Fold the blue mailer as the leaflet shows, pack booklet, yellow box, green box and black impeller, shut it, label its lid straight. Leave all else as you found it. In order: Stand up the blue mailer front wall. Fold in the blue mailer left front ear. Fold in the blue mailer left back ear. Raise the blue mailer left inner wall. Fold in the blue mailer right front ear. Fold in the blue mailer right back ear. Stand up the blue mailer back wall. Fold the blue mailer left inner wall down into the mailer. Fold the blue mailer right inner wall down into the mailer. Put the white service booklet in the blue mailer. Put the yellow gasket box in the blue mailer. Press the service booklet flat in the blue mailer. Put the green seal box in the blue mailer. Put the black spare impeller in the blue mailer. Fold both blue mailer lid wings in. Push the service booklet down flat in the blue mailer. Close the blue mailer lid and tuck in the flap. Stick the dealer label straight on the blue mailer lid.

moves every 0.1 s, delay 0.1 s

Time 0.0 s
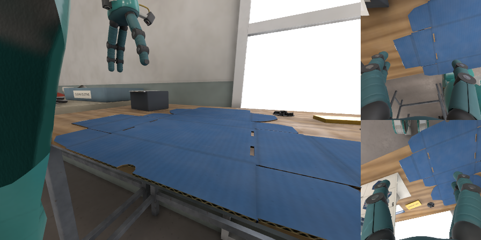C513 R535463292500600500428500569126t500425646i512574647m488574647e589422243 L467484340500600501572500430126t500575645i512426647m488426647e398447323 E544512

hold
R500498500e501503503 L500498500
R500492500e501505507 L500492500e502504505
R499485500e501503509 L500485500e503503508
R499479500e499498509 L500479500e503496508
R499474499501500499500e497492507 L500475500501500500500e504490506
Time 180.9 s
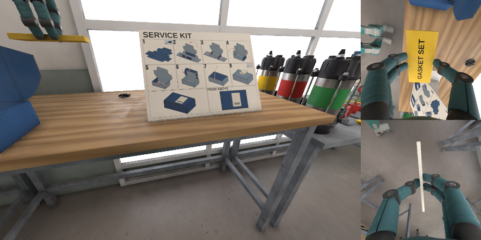C526 R627519275499600508532492594000t500493644i512509646m488510646e617413212 L431490337500600500462500593050t500534645i512466647m488466647e386451280 E499526

B499516507
B499519508
B499522510
B499525512
B499528513
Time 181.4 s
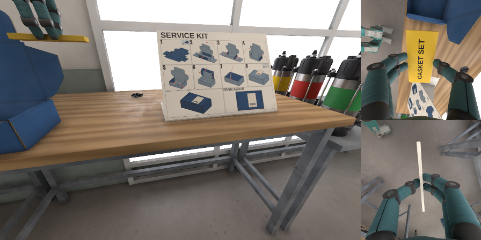C526 R627519275499600508532492594000t500493644i512509646m488510646e617413213 L431490337500600500462500593050t500534645i512466647m488466647e386451280 E499526

B499530513
B499533514
B499534515
B498536516
B498537517
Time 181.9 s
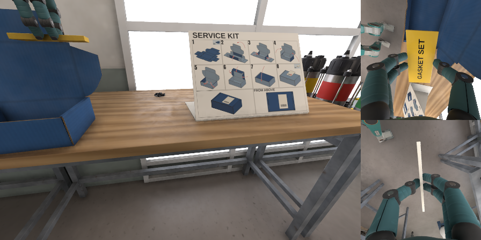C526 R627519275500600508532492594000t500493644i512509646m488510646e618413213 L431490337500600500462500593050t500534645i512466647m488466647e386451280 E499526

B499538517
B499539518
B498539518
B498538517
B499538517
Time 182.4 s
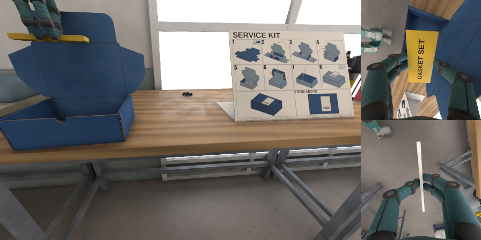C526 R627519275500600508532492594000t500493644i512509646m488510646e618413213 L431490337501600500462500593050t500534645i512466647m488466647e386451280 E499526

B499537517
B499536516
B499535516
B498533515
B498531514
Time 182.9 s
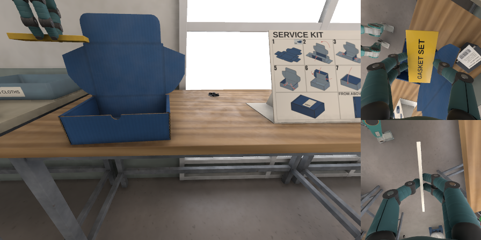C526 R628519275500600508532492594000t500493644i512509646m488510646e618413213 L431490337501600500462500593050t500534645i512466647m488466647e386451280 E499526

B499529513
B500526512
B500523510
B499520509
B499517508
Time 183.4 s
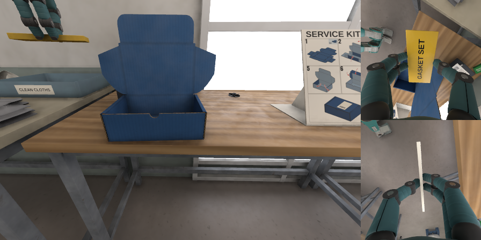C526 R627519275500600508532492594000t500493644i512509646m488510646e618413213 L431490337501600500462500593050t500534645i512466647m488466647e386451280 E499526

B499514506
B500510504
B500506503
hold
hold
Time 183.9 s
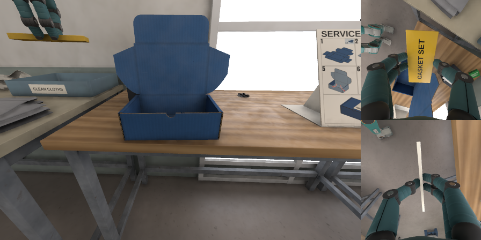C526 R628519275500600508532492594000t500493644i512509646m488510646e618413213 L431490337501600500462500593050t500534645i512466647m488466647e386451280 E499526

hold
hold
hold
hold
Re503504496
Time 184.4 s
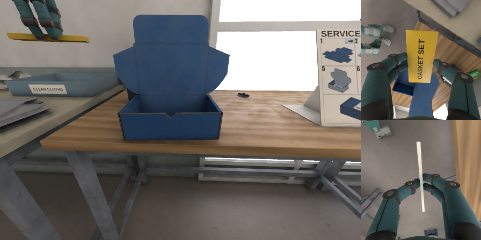C526 R628519275500600508532492594000t500493644i512509646m488510646e618413213 L431490337501600500462500593050t500534645i512466647m488466647e386451280 E499526

Re507510491
Re510513489
Re510514489
Re509514490
Re508514490
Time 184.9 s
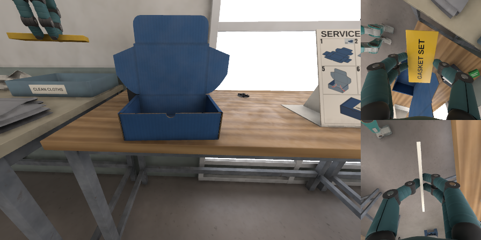C526 R627519275500600509532492594000t500493644i512509646m488510646e622420207 L431490337501600500462500593050t500534645i512466647m488466647e386451280 E499526

R500500500e508515490
Re508515491
Re508515492
R497499502e506512494
R492496507501499500500e504507500
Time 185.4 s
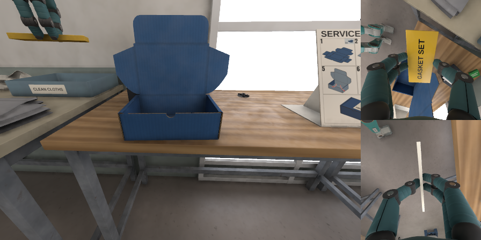C526 R627519275500600509532492594000t500493644i512509646m488510646e626427203 L431490337501600500462500593050t500534645i512466647m488466647e386451280 E499526

R484492515502498500500e504504505
R474486525504498500500
R467483532505497500500
R463481536506497499500
R461481537507497499500
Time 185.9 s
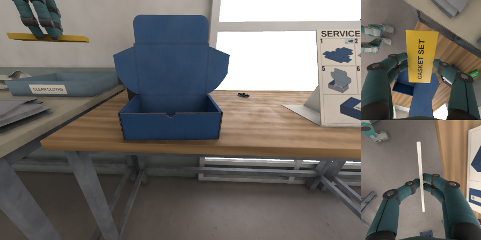C526 R613511289500599516527485595000t500493644i512509646m488510646e630430211 L431490337500600500462500593050t500534645i512466647m488466647e386451280 E499526

R460480538507496500500
R459481536506496500500
R458484532506497499500
R455489527506497499500
R451493523507496499500
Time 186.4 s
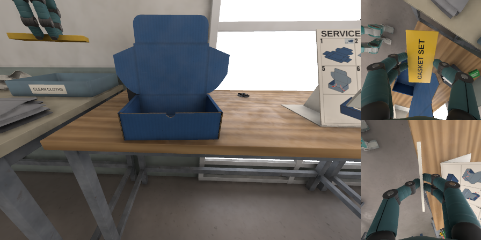C526 R590503307500596527521473594000t500493644i512509646m488510646e634439231 L431490337500600500462500593050t500534645i512466647m488466647e386451280 E499526

R447495521507496499500
R447496519506497499500e493522555
R446496519506497499500e484519559
R446496519507496499500
R445497519507496499500
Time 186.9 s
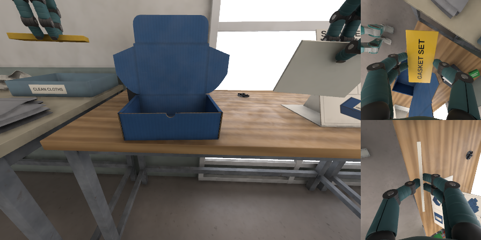C526 R561500318500592539514462591000t500493644i512509646m488510646e628450263 L431490337500600500462500593050t500534645i512466647m488466647e386451280 E499526

R446496519506497499500
R446497518506497499500e459507550
R446497518506496499500e458502543
R446497518507496499500e454502539
R446500517507497498500
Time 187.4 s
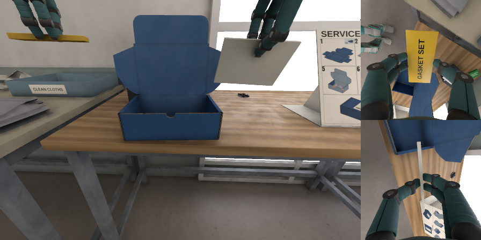C526 R531498329499587549507451587000t500493644i512509646m488510646e605455289 L431490337500600500462500593050t500534645i512466647m488466647e386451280 E499526

R445502516507497498500
R444506514506497498500
R445508513506497498500
R448509512506497499500e451504515
R456508509506497499500e459502510
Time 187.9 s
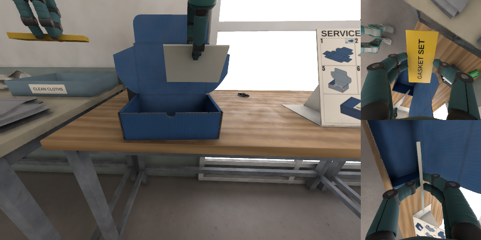C526 R501502337499581558501442581000t500493644i512509646m488510646e576458302 L431490337500600500462500593050t500534645i512466647m488466647e386451280 E499526

R470505506504498499500
R483504504502498500500
R493500502
hold
hold
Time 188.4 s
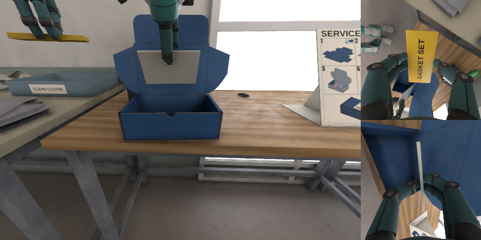C526 R492503339498579561498439579000t500493644i512509646m488510646e568459304 L431490337501600500462500593050t500534645i512466647m488466647e386451280 E499526

hold
R500504503
R500510506
R500520510
R499529513
R500537511e498518500
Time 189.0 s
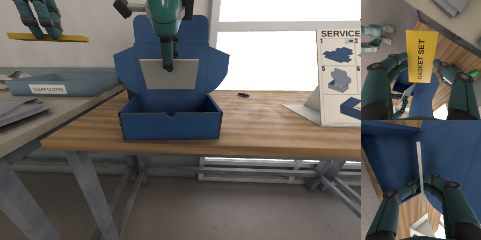C526 R492511343498579561498439579000t500493644i512509646m488510646e568464304 L431490337501600500462500593050t500534645i512466647m488466647e386451280 E499526

R500538508
R500535506
R500531504500500500500t500509496i500492496m500493497
R500524501498500500500t500503499i500497499m500497499
R500521498496500500500t500499500i500501500m500501500
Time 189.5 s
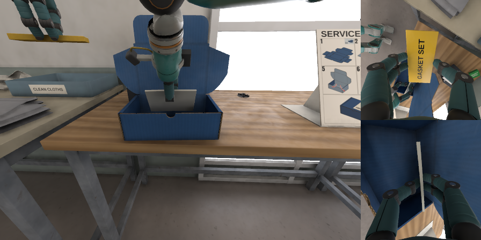C526 R492529345499580560498440580001t500492644i512510646m488510646e567474304 L431490337501600500462500593050t500534645i512466647m488466647e386451280 E499526

R500514496496501500500t500498500i500502500m500502500
R500508496496501500500t500497500i500503500m500503500
R500506498496500500500t500496500i500504500m500504500
R500505499496500500500m500503500
R500505499495500500500i500501500m500501500e499498501
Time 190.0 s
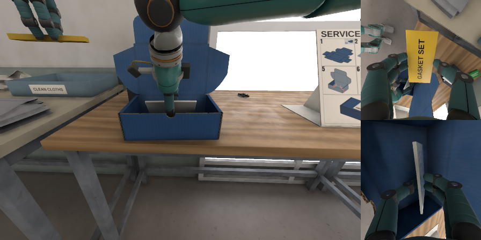C526 R492534344499584554499446584009t500487645i512514646m488514646e566477304 L431490337501600500462500593050t500534645i512466647m488466647e386451280 E499526

R500506498493500500500t500496500i500502500m500503500
R501507498492500500500t500495500i500503500m500503500
R500507499491499500500t500495500i500504500m500504500
R500507499491499499500t500494501i500506501m500505501
R500506499491500500500t500495501m500505501
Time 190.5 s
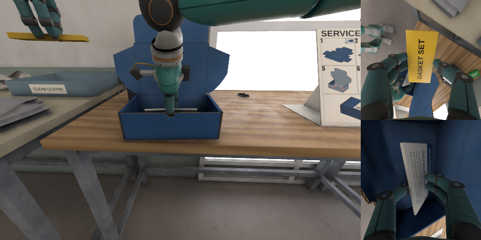C526 R492538343499591541498459591020t500481645i512518646m488518646e565477304 L431490337501600500462500593050t500534645i512466647m488466647e386451280 E499526

R500506500491500500500t500494500i500506500m500506500
R500506500491500500500t500496500i500504500m500504500
R500505500491500500500t500494500i500506500m500506500
R500505499490500500500t500496500m500504500
R500504498489500500500t500494500i500506500m500506500
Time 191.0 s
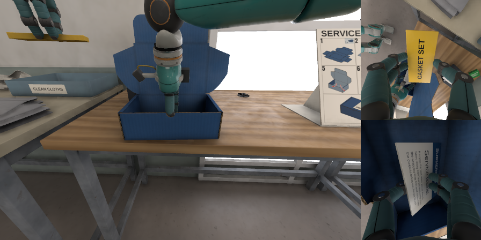C526 R492541342499597524498476597035t500473645i512525647m488526647e563478304 L431490337501600500462500593050t500534645i512466647m488466647e386451280 E499526

R500504498489500500500t500497500i500504500m500504500
R500503498489500500500t500494500i500505500m500505500
R500504498490500500500t500495500
R500504499492500500500t500495500i500503500m500503500
R500503499495500499500m500502500
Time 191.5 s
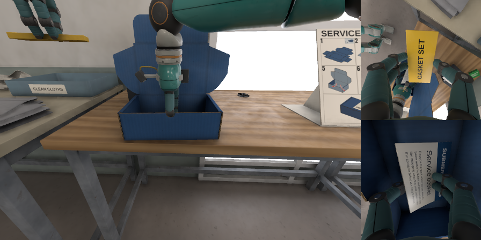C526 R492543341499600506498494600048t500466646i512531647m488531647e559480304 L431490337501600500462500593050t500534645i512466647m488466647e386451280 E499526

Rm500502500
R500501500499500500500i500501500
R500500500t500503500i500498500m500498500
Rt500507499i500495499m500495499
Rt500508498i500494499m500494499
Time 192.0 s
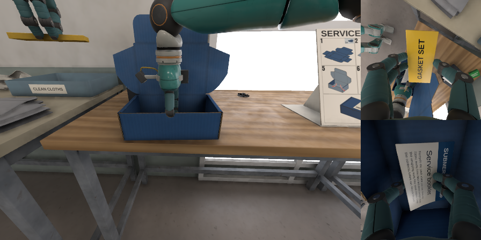C526 R492543341500600503498497600049t500465646i512531646m488532646e558480304 L431490337501600500462500593050t500534645i512466647m488466647e386451280 E499526

Rt500505499i500497500m500497500
Rt500499500i500503500m500502500
Rt500496501i500506501m500506501
Rt500496501i500506501
Rt500497500m500506500
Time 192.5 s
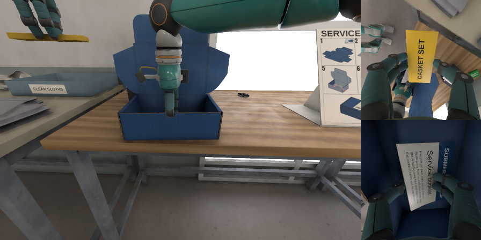C526 R492543341500600504498496600052t500464646i512534647m488533647e558480304 L431490337501600500462500593050t500534645i512466647m488466647e386451280 E499526

Rt500498500i500503500m500504500
hold
Rt500497500i500505500m500503500
Rt500497500m500502500
Rt500494499i500505500m500504500
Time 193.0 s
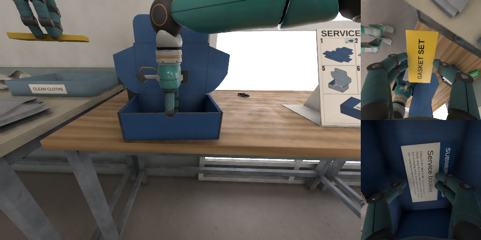C526 R492543341500600503498497600061t500461646i512539647m488538647e558480304 L431490337501600500462500593050t500534645i512466647m488466647e386451280 E499526

Rt500494499i500503500
hold
hold
Rt500496500i500503500m500503500
R500499500m500503500
Rt500495500i500505500m500505500
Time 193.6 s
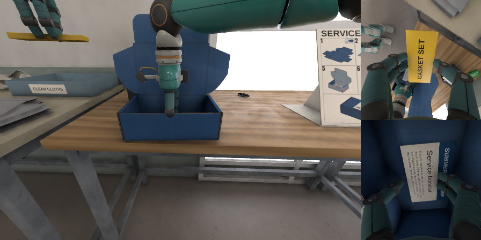C526 R492543341500600503498497600072t500453645i512543647m488542647e558480304 L431490337501600500462500593050t500534645i512466647m488466647e386451280 E499526

R500499500t500495500i500504500m500504500
R500498500 L502501500
R500491500499500500500m500502500 L509504501500501500500
R500481500498500500500t500500501e499487502 L517509502500503500500
R501469500498500500500t500503500e500480502 L528514504500505500500
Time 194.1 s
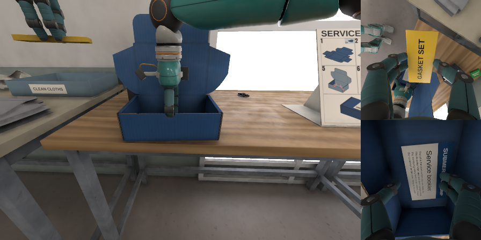C526 R492539341500600502498498600081t500448645i512546647m488546647e558477304 L435491337501600500464500593050t500534645i512466647m488466647e388452282 E499526

R503461499498500500500 L536518505500507500500
R513460495 L541520505500507500500
R526466489t500501500 L542522506500507500500
R541476484 L543521506500507500500
R551486479 L543520506501507500500
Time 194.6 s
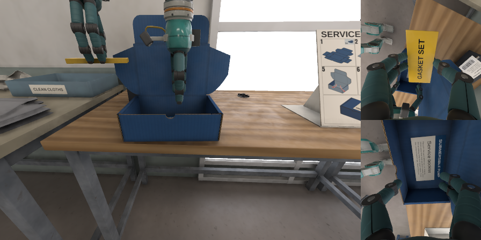C526 R503521336500600501498499600078t500452645i512546647m488547647e570469304 L457503340500600499476501597050t500534645i512466647m488466647e401458292 E499526

R554490478e557494487 L543520506501507500500
R555491477e555492482 L542520505500507500500
R556491477e554493477 L542521505500508500500
R556490477e552491473 L542520506501508500500
R553492477 L540522505500507500500
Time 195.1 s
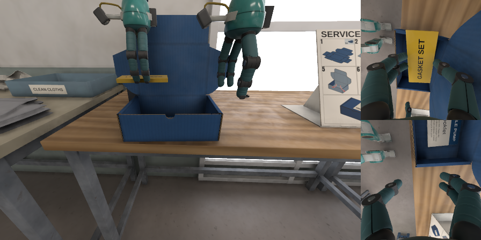C526 R533516324500600501498499600078t500452645i512546647m488547647e601465293 L480514344500600500490500600050t500534645i512466647m488466647e420463300 E499526

R548491480 L537518505500506500500
R535493486 L528513504501505500500
R522497491 L518509503
R510499496 L508504502500501499500
hold
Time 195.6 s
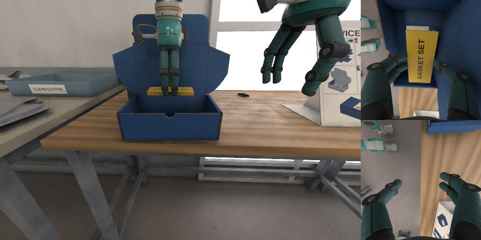C526 R549512317500600501498499600078t500452645i512546647m488547647e615462281 L493520346500600500497500600050t500534645i512466647m488466647e432466303 E499526

R500500500
hold
L500501500
L500505498
L499511496500501500500
L499521496
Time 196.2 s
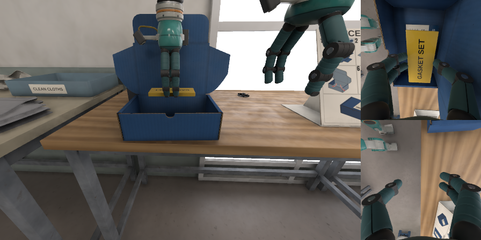C526 R550512317500600500498500600078t500452645i512546647m488547647e615462281 L493522345500600500498500600050t500534645i512466647m488466647e431468302 E499526

L499529496
L499532496
L500530498t500495499i500505499m500505499
L500525499t500498500i500502500m500502500
L500520500t500501500i500499500m500499500
